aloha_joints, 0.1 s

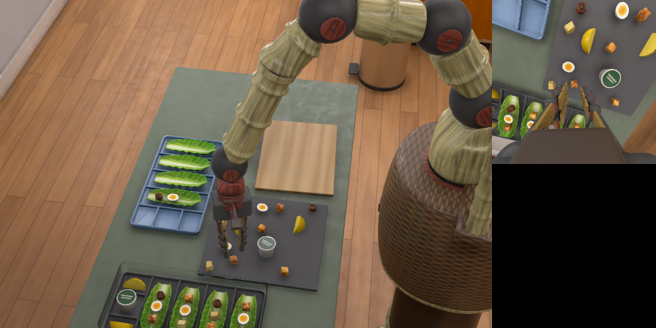R joints -27 32 37 89 0 23 84, 512 247 938, -1 -1 -100, -84 -54 1, 28. Torso joints 422. Base. Camera 47 1314 2316, 27 -67 -69, -93 -37 -1
[-0.473, 0.555, 0.647, 1.549, -0.006, 0.393, 1.474, 0.21, 0.422, 0.000, 0.000, 0.000]

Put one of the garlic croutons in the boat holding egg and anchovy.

[-0.472, 0.589, 0.655, 1.528, -0.005, 0.374, 1.473, 0.21, 0.422, 0.000, 0.000, 0.000]
